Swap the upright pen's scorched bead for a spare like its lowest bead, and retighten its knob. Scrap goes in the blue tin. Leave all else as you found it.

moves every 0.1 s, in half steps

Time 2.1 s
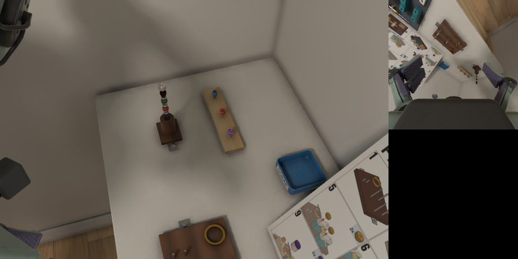C553 R460601282538590521418523552120e428568356

R500500500500500500460
R501502509503506501460
R503504524507514503460
R508508547510528505460
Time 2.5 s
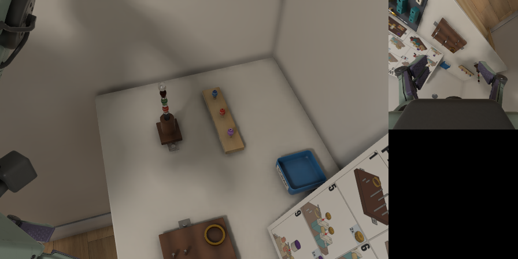C553 R461601286538590521421520559101e429571358

R514510567517540508460e489558550
R517514588522554510460e448560563
R519516606528564511460e410560571
R520518615530570514460e390560566
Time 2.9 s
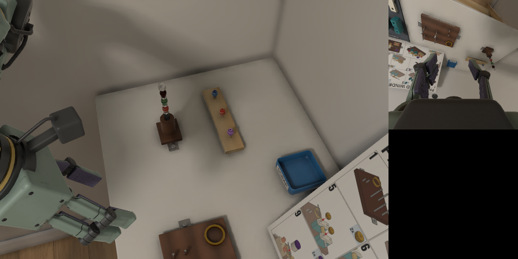C553 R465604306540589520452502588064e419584371

R520518619529574517463e384554552
R521518617529574520500e386544536
R519518618527574521500e390528520
R519518613522570524500e403508504
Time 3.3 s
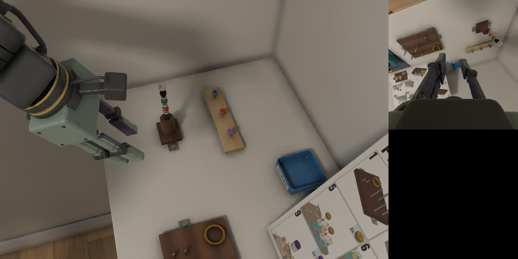C553 R469609331536592516506480598032e395594379

R519518613519572526500e415490492
R518518609515572528500e447486491
R518516609512570530500e482490494
R518516604509568530500e502490496
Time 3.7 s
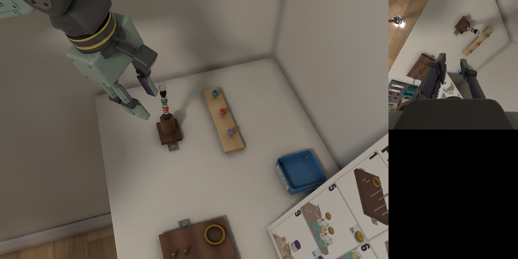C553 R473613354522597509558479579032e384593379

R519516602504568528500e518492498
R517518591501564525500e526492500
R513522574499556522500e525490499
R509524556499546517500e526498500
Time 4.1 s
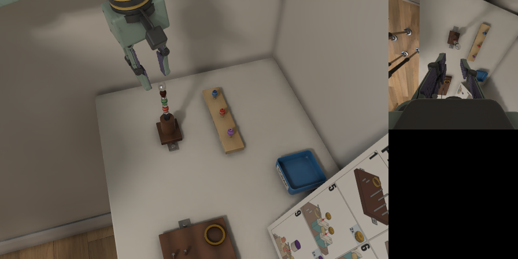C553 R476617373507600502589493545032e388591378

R508526540500538514500e524502501
R507526526499528510500e516496499
R504518514499518506500e505490497
R501510509499510503500e502490496
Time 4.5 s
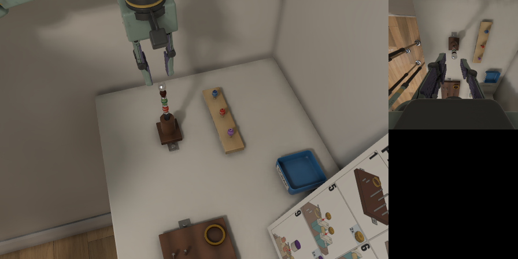C553 R477622378500600499596500527032e391591378

R501504502501504502500
R500502500
hold
hold
hold
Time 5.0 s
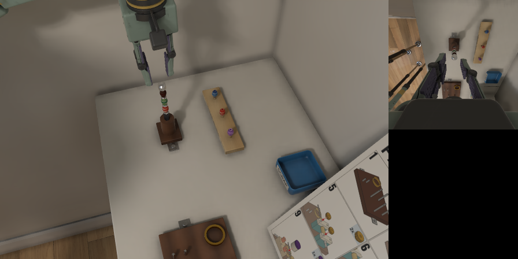C553 R477622378500600500596500526032e391591378

hold
hold
R502506499500510500500
R503514501500520500500
R503518501500528500500
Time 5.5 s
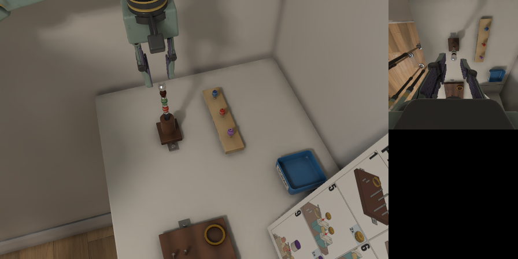C553 R477624378500600500599500517032e392592379

R500520500500530500500
R500520500500532500500e494502501
R503522501500532500500e491490496
R502520499500532500500e494498499
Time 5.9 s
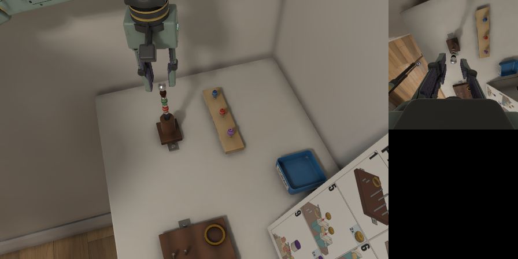C553 R477629378500600500600500493032e391593379

R502520499500530500500e498512504
R501516502500524500500
R500510500500516500500
R500506500500508500500
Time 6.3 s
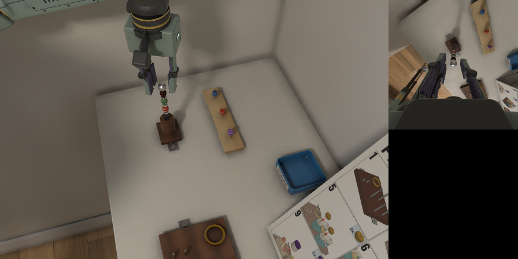C553 R477631378500600500597500477032e391595380

hold
hold
R500498500500500500468
hold
hold
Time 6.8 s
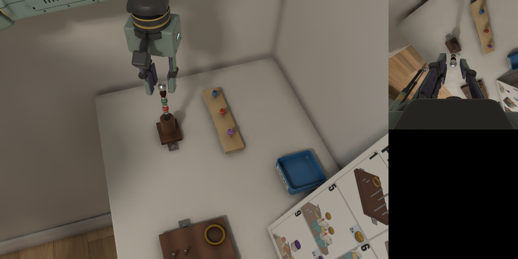C553 R477631378500600500597500477027e391595380

hold
hold
hold
hold
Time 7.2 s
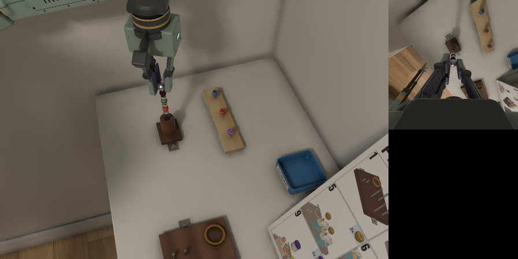C553 R477631378500600500597500477014e391595380

hold
hold
hold
R500500500500454500500
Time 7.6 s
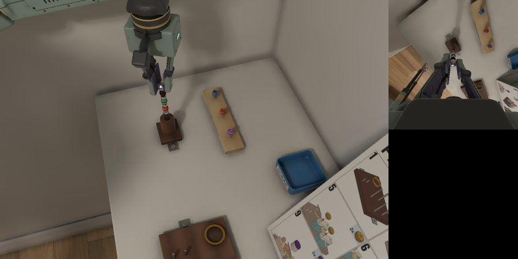C553 R477631378500600500597500477014e391595380

R500500500500408500500
R500500500500390500500
R500500500500388500500
R500500500500388500500
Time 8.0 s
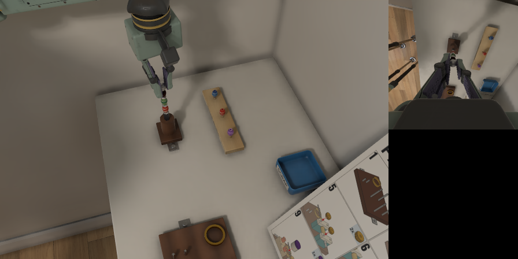C553 R477631378500600500587500550014e389589377

R500500500500390500500e495484492
R500500500500388500500e497490495
R500500500500388500500e498504501
R500500500500388500500e497498499
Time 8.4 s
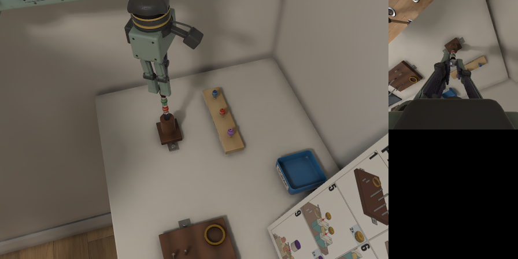C553 R477631378500600500522500597014e389586376

R500500500500388500500e499504503
R500500500500388500500e497498499
R500500500500388500500e501504502
R500500500500388500500e499498498
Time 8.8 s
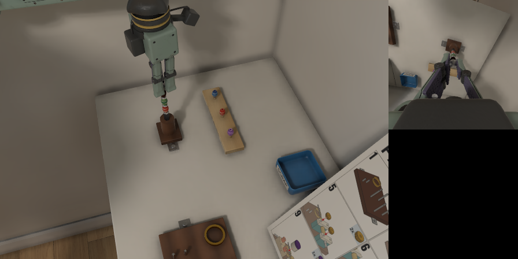C553 R477631378500600500443500582014e388587376

R500500500500388500500e501504502
R500500500500390500500e499498498
R502500499500388500500e501502502
R500500500500386500500e502496499
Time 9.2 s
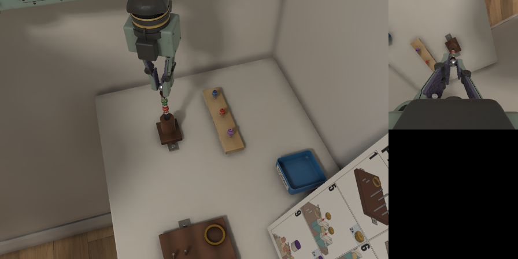C553 R477631378500600500401500514014e388587376

R500500500500388500500e501504502
R500500500500388500500e499496498
R500500500500390500500e502496499
R500500500500392500500e502496499
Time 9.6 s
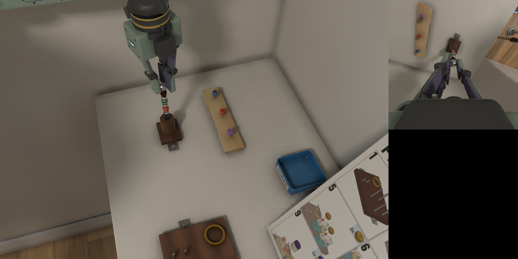C553 R477631378500600500423500436014e388586376

R500500500500402500500
R500500500500440500500
hold
hold
